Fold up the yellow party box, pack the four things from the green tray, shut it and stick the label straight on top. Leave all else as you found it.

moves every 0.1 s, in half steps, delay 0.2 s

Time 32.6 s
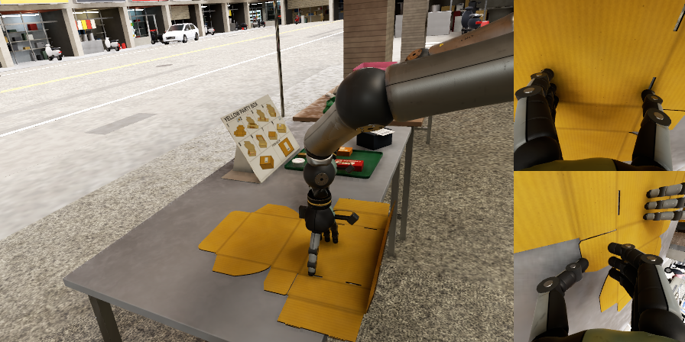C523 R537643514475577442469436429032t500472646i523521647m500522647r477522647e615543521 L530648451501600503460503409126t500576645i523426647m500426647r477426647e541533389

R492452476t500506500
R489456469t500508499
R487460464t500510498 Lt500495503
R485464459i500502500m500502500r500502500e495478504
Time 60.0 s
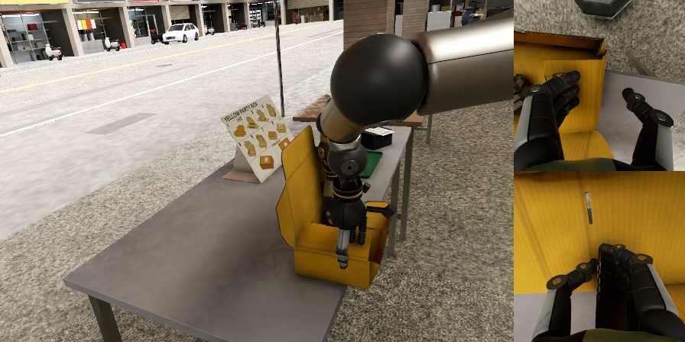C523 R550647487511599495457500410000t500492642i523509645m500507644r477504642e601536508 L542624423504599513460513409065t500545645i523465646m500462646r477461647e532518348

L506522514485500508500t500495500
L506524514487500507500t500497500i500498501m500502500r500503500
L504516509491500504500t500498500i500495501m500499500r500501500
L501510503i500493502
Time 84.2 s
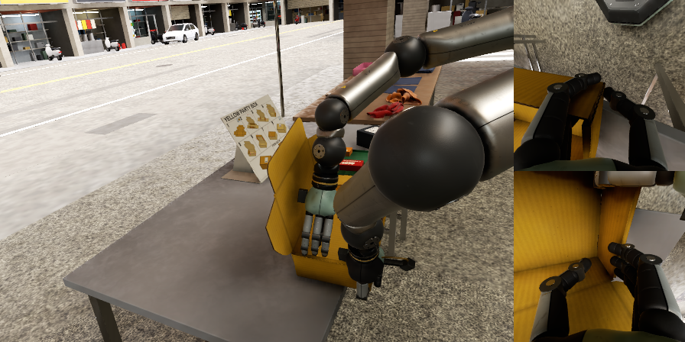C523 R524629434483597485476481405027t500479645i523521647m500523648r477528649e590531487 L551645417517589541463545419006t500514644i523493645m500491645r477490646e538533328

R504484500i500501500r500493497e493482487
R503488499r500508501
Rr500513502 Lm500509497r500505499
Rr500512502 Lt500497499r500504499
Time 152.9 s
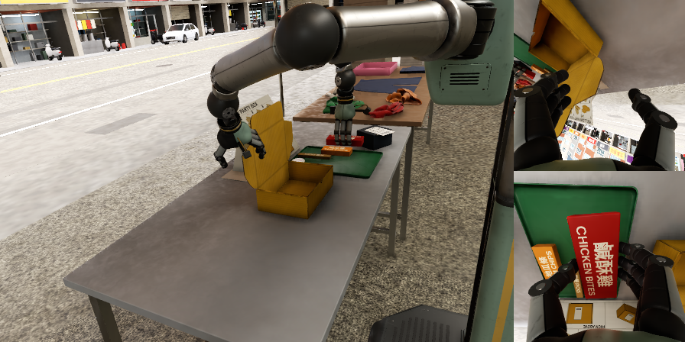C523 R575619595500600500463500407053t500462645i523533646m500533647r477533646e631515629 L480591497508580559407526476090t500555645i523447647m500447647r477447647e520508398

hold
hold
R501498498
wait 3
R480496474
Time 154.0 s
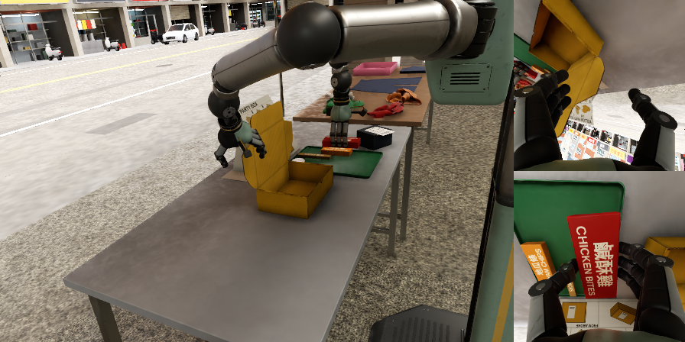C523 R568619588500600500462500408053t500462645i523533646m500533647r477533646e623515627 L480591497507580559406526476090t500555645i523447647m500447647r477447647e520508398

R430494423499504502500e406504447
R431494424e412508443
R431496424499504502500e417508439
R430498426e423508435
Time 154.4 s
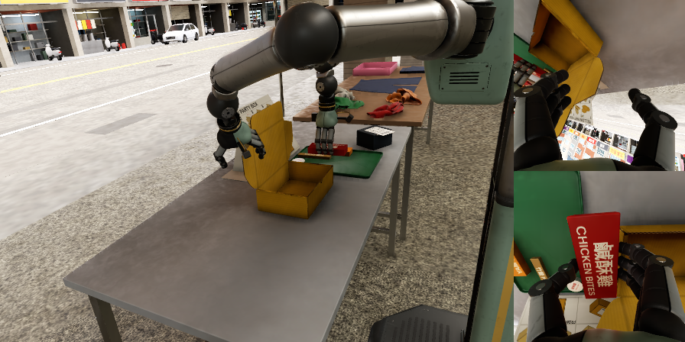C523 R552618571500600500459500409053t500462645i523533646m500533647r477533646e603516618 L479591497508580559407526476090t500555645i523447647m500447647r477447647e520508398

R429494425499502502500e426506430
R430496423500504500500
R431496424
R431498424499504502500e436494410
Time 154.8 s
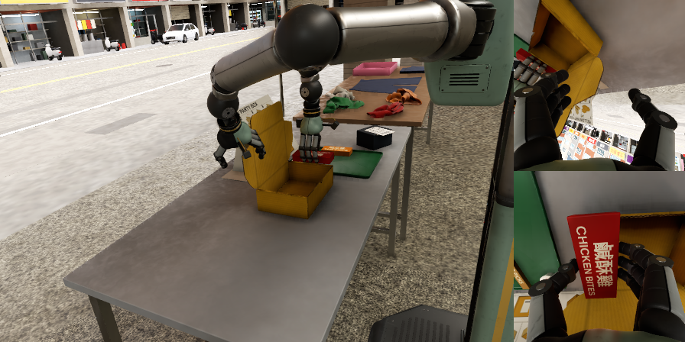C523 R536618555500600500458500409053t500462645i523533646m500533647r477533646e586518604 L479591497508580559407526476090t500555645i523447647m500447647r477447647e520509398

R435504426e442488407
R443524432499502502500
R455552438
R469572452
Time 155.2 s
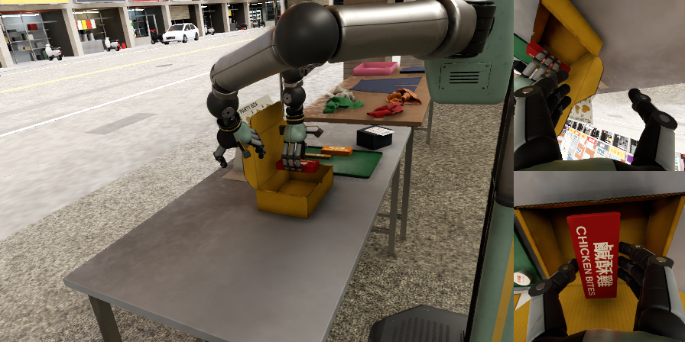C523 R521620539500600500455500411053t500462645i523533646m500533647r477533646e573517585 L479591497508580559406526476090t500555645i523447647m500447647r477447647e520508398

R484582467
R495578484
R502564496
R504546500
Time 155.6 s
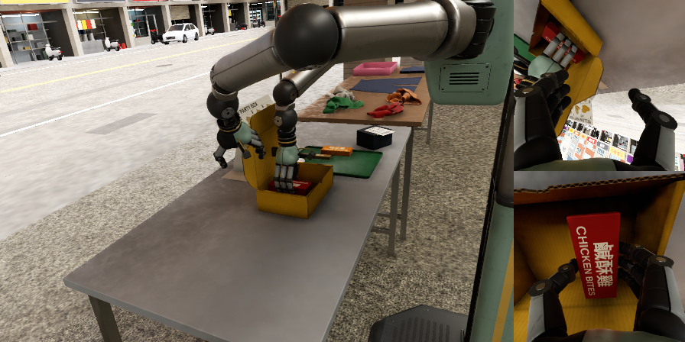C523 R514636529501600499455500411053t500462645i523533646m500533647r477533646e567527569 L479591497508580559407526476090t500555645i523447647m500447647r477447647e520508398

R504534502t500507499i500496499m500497499
R504518502t500502500i500499500m500499500r500499500
Rt500499500i500501500m500501500r500501500
R504500500
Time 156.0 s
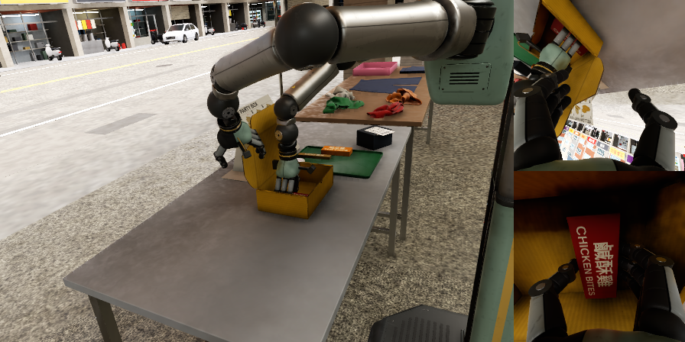C523 R514646529500600500455500411054t500462645i523534646m500533646r477533646e567535564 L480591497508580559406526476090t500555645i523447647m500447647r477447647e520508398

Rt500499500i500501500m500501500r500501500
Rt500499500i500501500m500501500r500501500
Rt500497500i500503500m500503500r500503500
Rt500493500i500507500m500508500r500508500
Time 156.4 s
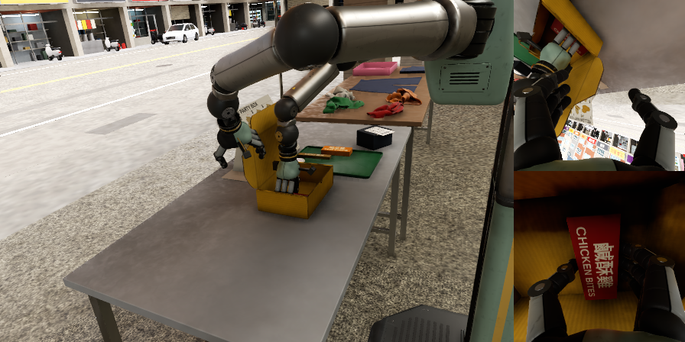C523 R514646529500600500455500411057t500460645i523535646m500535647r477535646e568536564 L479591497508580559407526476090t500555645i523447647m500447647r477447647e520508398

Rt500494500i500507500
R504496502t500497500
hold
Rt500501500
R504498502
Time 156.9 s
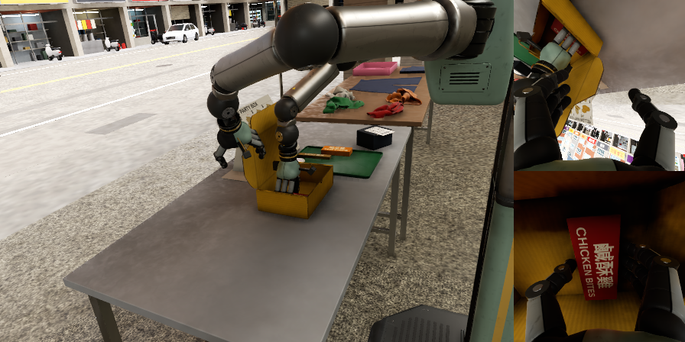C523 R514646529500600499455499411069t500455645i523541646m500542647r477541647e568536564 L479591497508580559407526476090t500555645i523447647m500447647r477447647e520508398

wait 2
R502462501
R502424501
R503400504
R506398505t500499500i500502500m500502500r500502500
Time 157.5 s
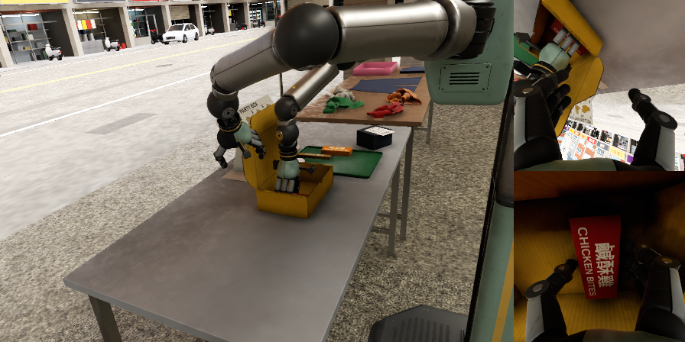C523 R514643529500600499455499411069t500456645i523542646m500542647r477542646e567534565 L479591497508580559407526476090t500555645i523447647m500447647r477447647e520508398

R517406527t500496500i500504500m500504500r500504500
R530424551
R544458577i500503500e530464577
R551488592501500498500e538482578
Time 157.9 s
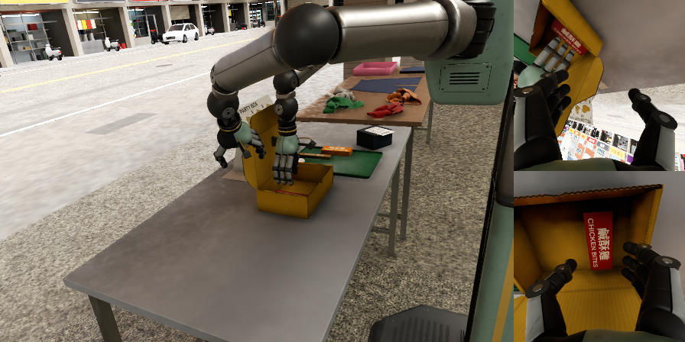C523 R515622531499600500455499411071t500455645i523543646m500544647r477544646e568522575 L479591497508580559407526476090t500555645i523447647m500447647r477447647e520508398

R555500598e546496580
R553502597e552494577
R555502598
R554502596
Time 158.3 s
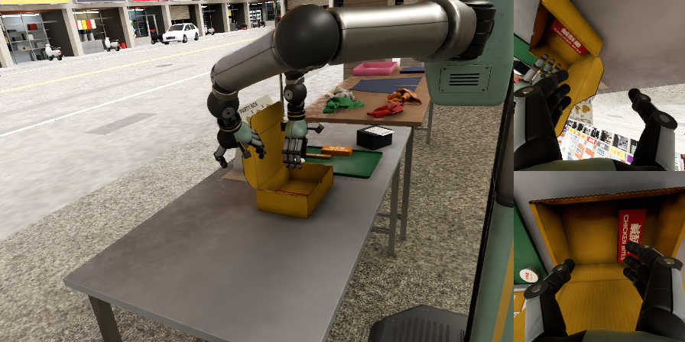C523 R525617550500600500455500411076t500452645i523546646m500546647r477546646e577517593 L480591497508580559406526476090t500555645i523447647m500447647r477447647e520509398

R556504597
R554502596
R555502598e566492555
R554502596e565488548
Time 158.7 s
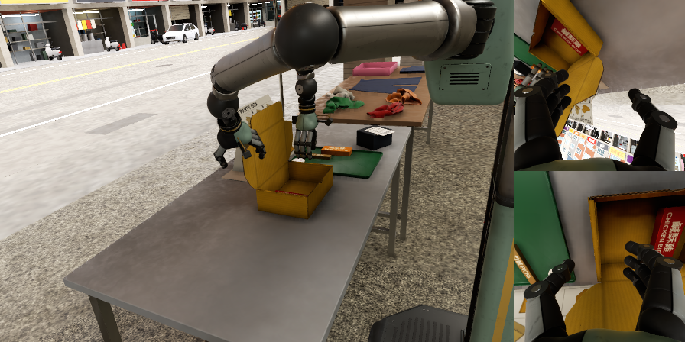C523 R537618570500600500455500411076t500452645i523546646m500546647r477546646e591515609 L480591497508580559407526476090t500555645i523447647m500447647r477447647e520508398

R556502597
R555502598
R553502597
R554500596
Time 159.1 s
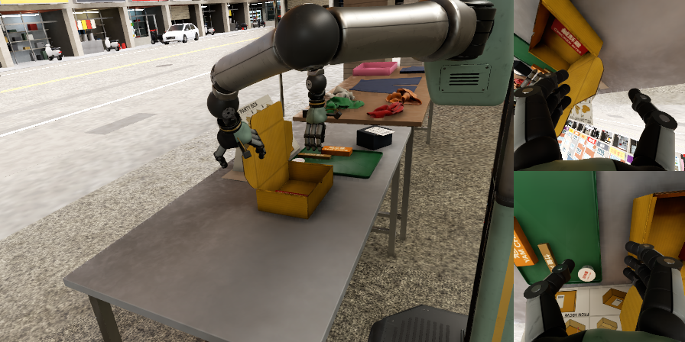C523 R548619591500600499455500411076t500452645i523546646m500546647r477546646e607514620 L480591497508580559406526476090t500555645i523447647m500447647r477447647e520509398

R556502597503498499500e561492525
R554502596e555490520
R554502596
R555502594
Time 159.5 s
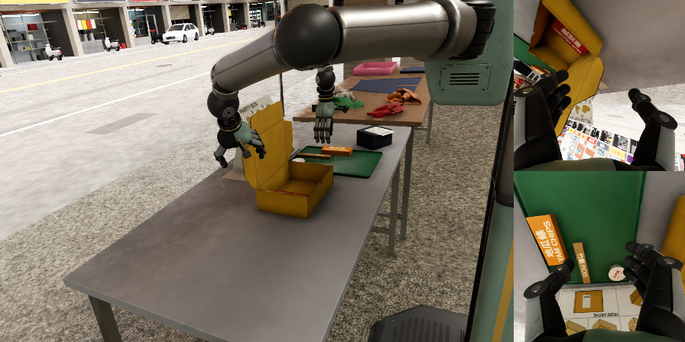C523 R560619612500600500455500410076t500452645i523546646m500546647r477546646e623513627 L480591497508580559406526476090t500555645i523447647m500447647r477447647e520508398

R550502587
R543500574
R527498543
hold
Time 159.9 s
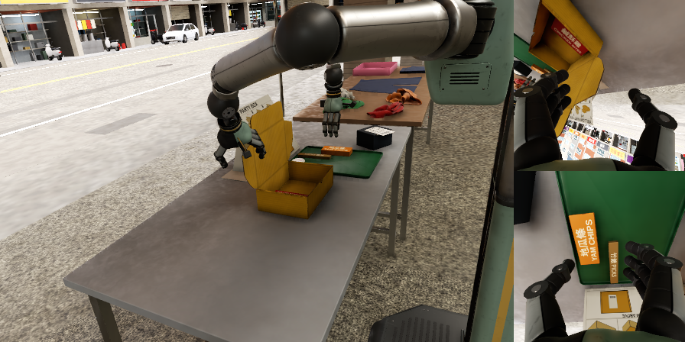C523 R571620632500600500456500410076t500452645i523546646m500546647r477546646e636513630 L480591497508580559406526476090t500555645i523447647m500447647r477447647e520508398

hold
hold
hold
hold
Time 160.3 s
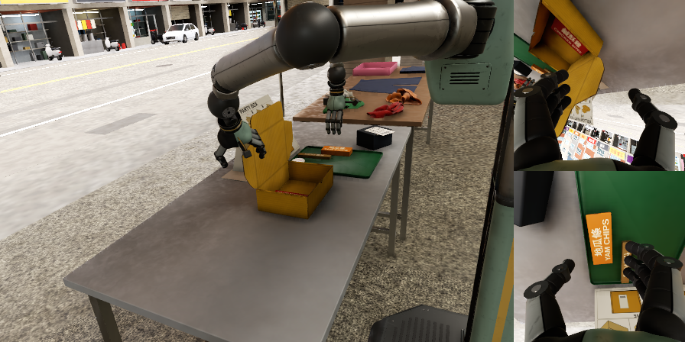C523 R574620638500600500456500410076t500452645i523546646m500546647r477546646e639513630 L480591497508580559406526476090t500555645i523447647m500447647r477447647e520508398

R499500497
hold
hold
hold
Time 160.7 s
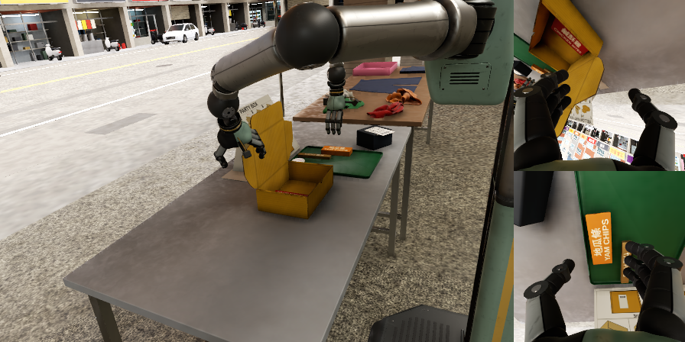C523 R574620638500600500456500410076t500452645i523546646m500546647r477546646e638513630 L480591497508580559406526476090t500555645i523447647m500447647r477447647e520508398

R502526496500498500500t500504500i500496500m500496500r500497500
R502554496500496500500i500498500m500498500r500498500
R503574499500496500500t500501500m500499500e470528493
R503578499500496500500t500501500i500499500m500499500e463532492
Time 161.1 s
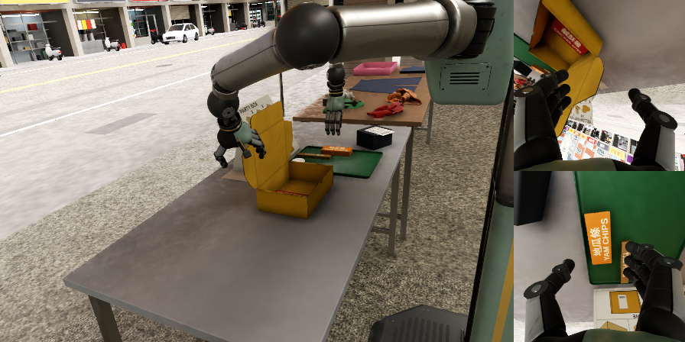C523 R574622637500600500456500410076t500452645i523546646m500546647r477546646e637514630 L480591497508580559406526476090t500555645i523447647m500447647r477447647e520508398

R503566499t500504500i500497500m500497500r500497500
R501550498t500501500i500498500m500499500r500498500
R503538499t500504500i500496500m500496500r500495500
R504530497t500505500i500495500m500495500r500495500
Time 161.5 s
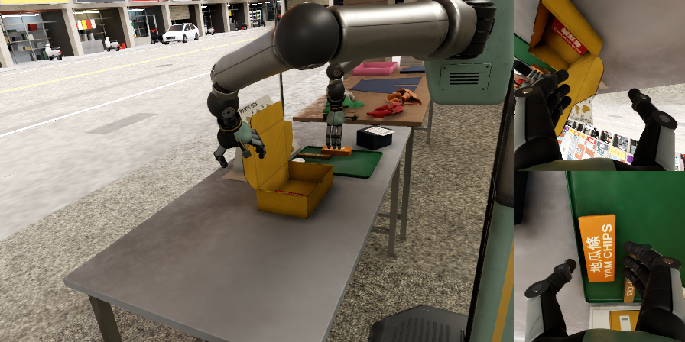C523 R574638637501600500459500409071t500455645i523544646m500544647r477544646e631520629 L479591497508580559406526476090t500555645i523447647m500447647r477447647e520508398

R504516497i500495500r500495500
Rt500505500i500495500m500495500r500495500
R501502498t500505500i500495500m500495500r500495500
Ri500495500m500495500r500495500
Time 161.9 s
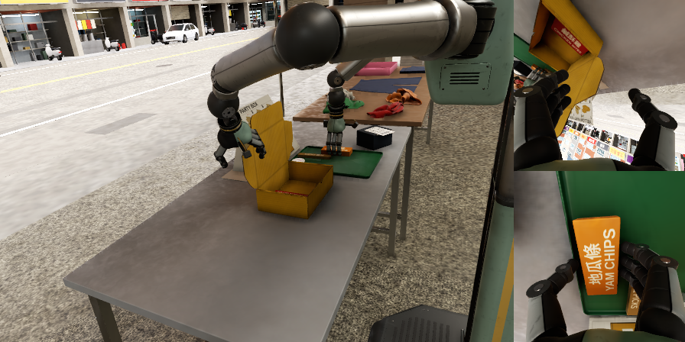C523 R574645637501600500459500409063t500459645i523539646m500539647r477539646e629524628 L480591497508580559406526476090t500555645i523447647m500447647r477447647e520508398

Rt500505500i500495500m500495500r500495500
Rt500505500i500495500m500495500r500495500
Rt500505500i500495500m500495500r500495500
Rt500505500i500495500m500495500r500495500
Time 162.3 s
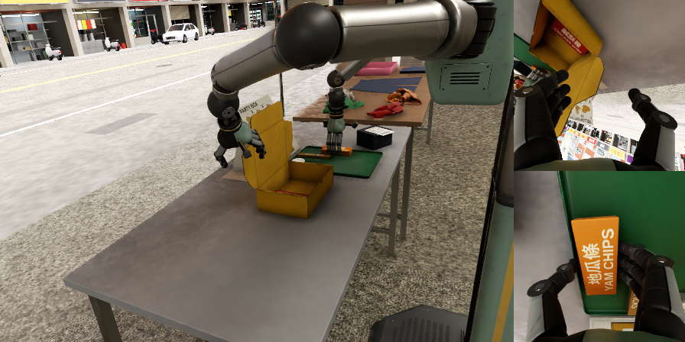C523 R574645638501600501458501409056t500460645i523534646m500534647r477534647e629524628 L480591497508580559406526476090t500555645i523447647m500447647r477447647e520508398

Rt500501500i500499500m500495500r500499500
Rt500503500m500499500
Rt500507499i500498499m500499499r500498499
Rt500511499i500496499m500497499r500496499
hold
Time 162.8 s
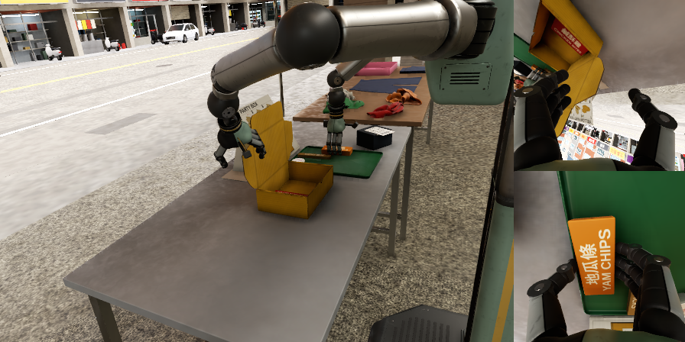C523 R574645637501600501459501409053t500460645i523530647m500530647r477530647e629524628 L480591497508580559406526476090t500555645i523447647m500447647r477447647e520508398

R500496496
R500478496
R501454498t500510499i500496500m500496500r500496500
R500424500499500502500m500495499r500495499
R503404499e528452508
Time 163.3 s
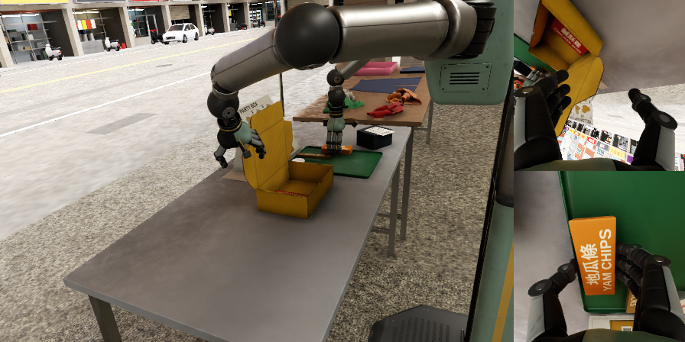C523 R573642637500600500459500409051t500462645i523530646m500530647r477530646e630523628 L479591497508580559407526476090t500555645i523447647m500447647r477447647e520508398

R503400499e523452508
R501416498e514462503
R501450498e506484501
Re497492501
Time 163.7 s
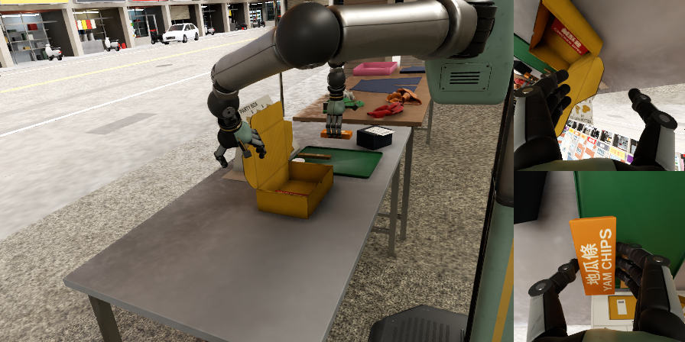C523 R574623637499600500459500409050t500462645i523530647m500530647r477530646e637514630 L480591497508580559406526476090t500555645i523447647m500447647r477447647e520508398

R503498499
hold
R499498493
R484498465
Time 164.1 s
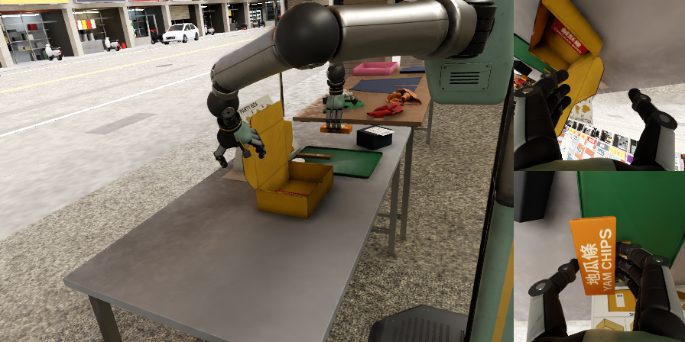C523 R574619637500600500459500409050t500462645i523530647m500530647r477530646e638511630 L480591497508580559406526476090t500555645i523447647m500447647r477447647e520508398

R466498435
R452496414500502500500
R447496403
R446496400
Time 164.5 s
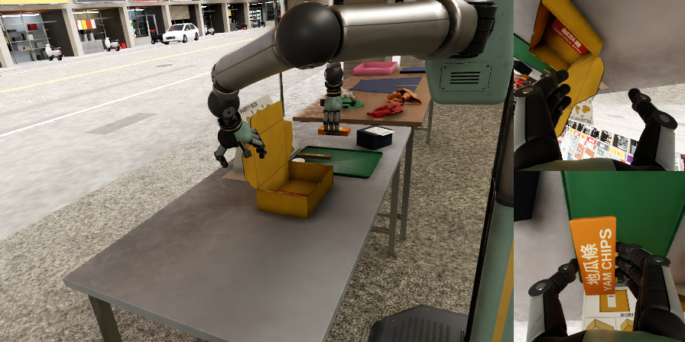C523 R569619628500600500459500409050t500462645i523530647m500530647r477530646e635512630 L480591497507580559406526476090t500555645i523447647m500447647r477447647e520508398

R448496401e426500477
R448496401499502502500e424498472
R448496401
R447496403
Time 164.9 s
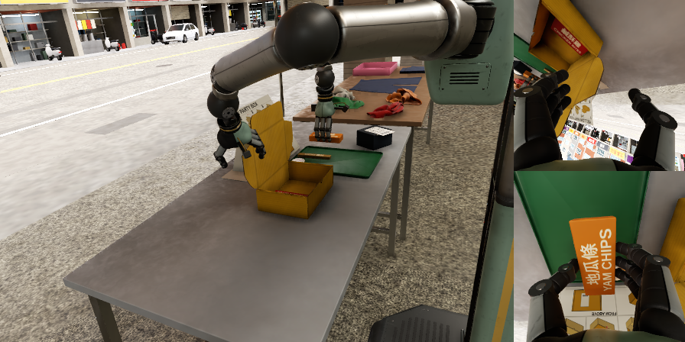C523 R557619607500600500458500409050t500462645i523530647m500530647r477530646e621512626 L480591497508580559406526476090t500555645i523447647m500447647r477447647e520508398

R447496403498502499500
R450498402
R450498402e420506445
R449498403499502502500e425504441
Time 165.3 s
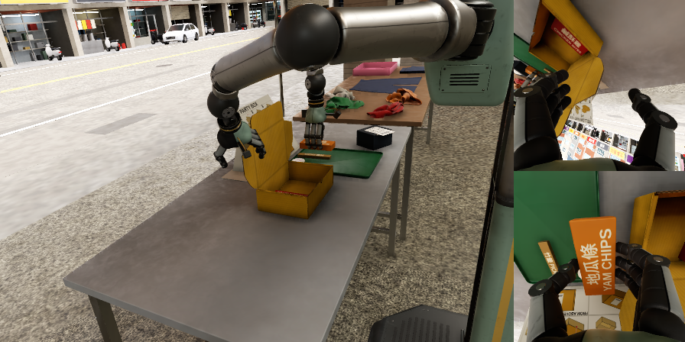C523 R545618586500600500456500410050t500462645i523530647m500530647r477530646e605514619 L480591497508580559406526476090t500555645i523447647m500447647r477447647e520509398

R447496403
R450496404
R450498404
R454516411500502500500
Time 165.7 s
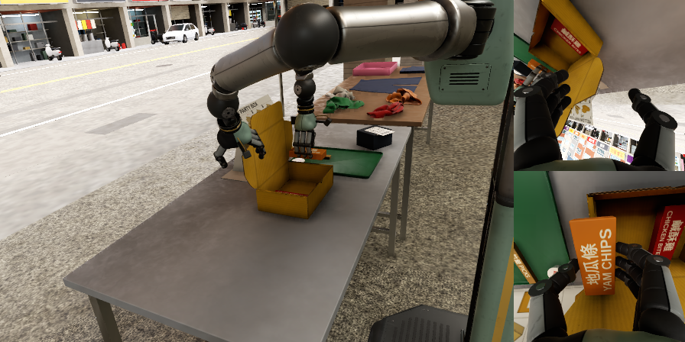C523 R533618565500600500455500410050t500462645i523530647m500530647r477530646e589515606 L479591497508580559406526476090t500555645i523447647m500447647r477447647e520508398

R461538423i500495498
R477568452
R495590484e483552459
R504588502
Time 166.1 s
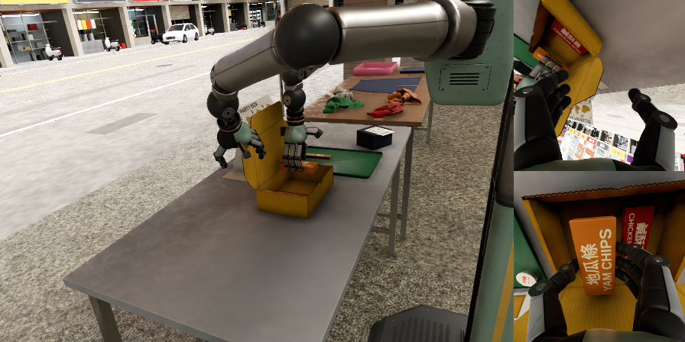C523 R522624547501600500455500411050t500462645i523530646m500530647r477530646e576520590 L479591497508580559407526476090t500555645i523447647m500447647r477447647e520508398

R504572505
R504552502
R504536502t500507499i500496500m500497500r500497500
R503518499t500502500i500499500m500499500r500499500
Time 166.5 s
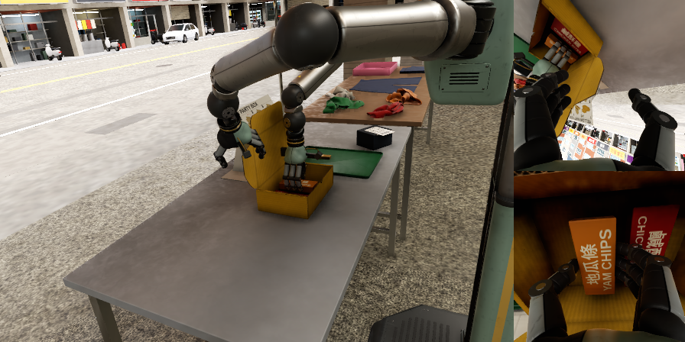C523 R522642547501600500455500411050t500462645i523530646m500530647r477530646e574531584 L480591497508580559406526476090t500555645i523447647m500447647r477447647e520508398

Rt500499500i500501500m500501500r500501500
hold
Rt500499500i500501500m500501500r500501500
Ri500502500m500502500r500502500
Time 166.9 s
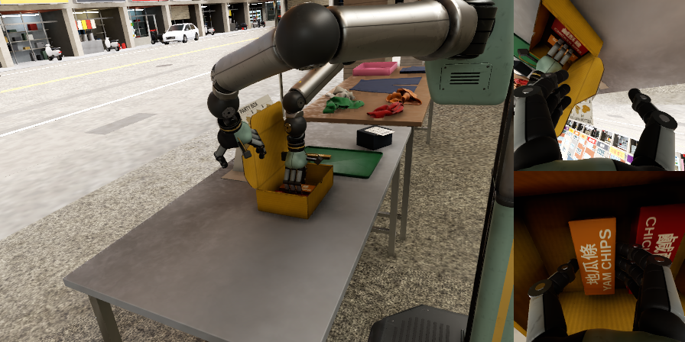C523 R522645547499600499455499411052t500461645i523531646m500531647r477530647e574534583 L480591497508580559406526476090t500555645i523447647m500447647r477447647e520508398

R504504500t500497500i500504500m500504500r500504500
Rt500494500i500511500m500511500r500511500
Rt500494500i500512500m500513500r500513500
Rt500497500i500512500m500513500r500513500
Rt500500499i500509500m500509499r500510499
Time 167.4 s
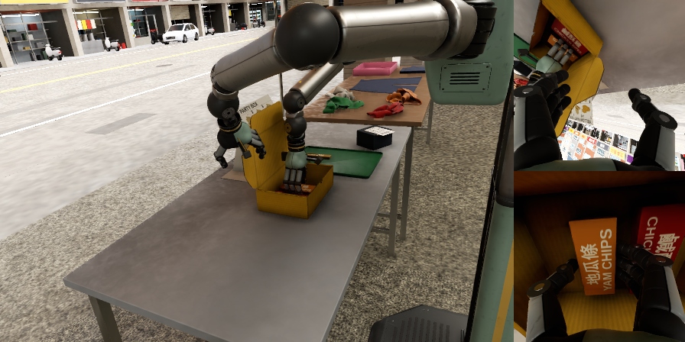C523 R522645547499600499455499411057t500458645i523534646m500533647r477533646e574534583 L480591497508580559406526476090t500555645i523447647m500447647r477447647e520508398

Rt500502500m500506499
Rt500502500i500503500
R503498499i500501500m500501500r500501500
Ri500499500m500499500r500499500
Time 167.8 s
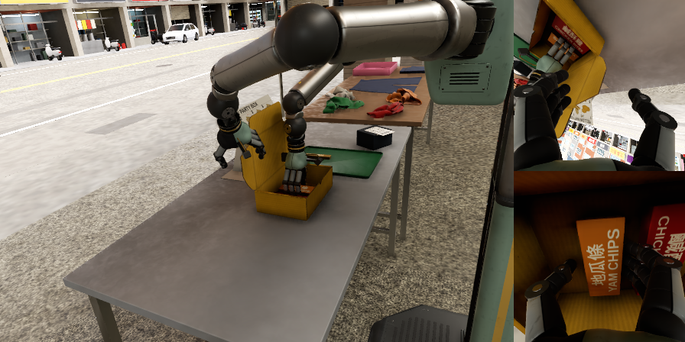C523 R522646547500600499455499411072t500456645i523546646m500545646r477546646e574534583 L479591497508580559407526476090t500555645i523447647m500447647r477447647e520508398

R503498499i500498501m500498501r500498501
R500496496i500497501m500497501r500497501
R497494489i500496501m500497501r500496501
R496494487i500496500m500497500
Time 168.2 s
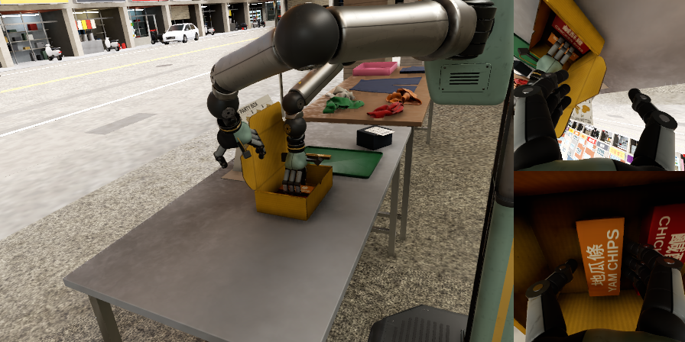C523 R522646547500600499455500411071t500457645i523546646m500546646r477546646e574534582 L479591497508580559407526476090t500555645i523447647m500447647r477447647e520508398

R496490487m500498500r500497500
R498470495m500498500
R504448502
R505432507
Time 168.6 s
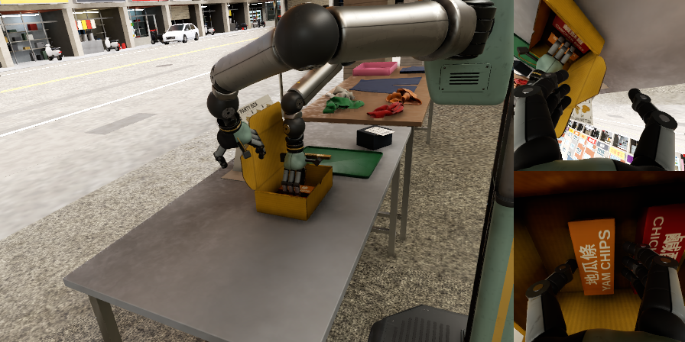C523 R521645544500600500455500411067t500457645i523541647m500542647r477542647e573534580 L479591497508580559407526476090t500555645i523447647m500447647r477447647e520508398

R507422508e501450521
R509412514500498500500
R515408523500492500500t500498500i500502500m500502500r500502500
R530432547500482500500t500495500i500506500m500506500r500505500
